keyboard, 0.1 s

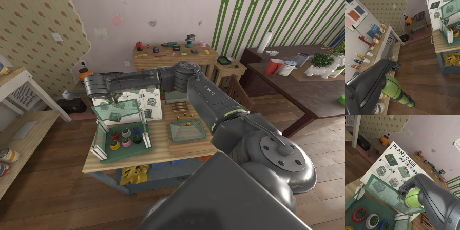R -292 391 435, -4 99 13, -30 -14 94, 0, tips 15 41 124, 24 53 125, 6 53 125, -10 43 56, -22 42 51. L -492 281 -144, 0 100 0, 63 0 -78, 96, tips 15 12 123, 21 -106 124, 4 -106 125, -13 -107 122, -28 -104 102. Base. Head -39 48. Camera 625, 0 74 67, 100 0 0

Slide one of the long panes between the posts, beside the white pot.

R> f15
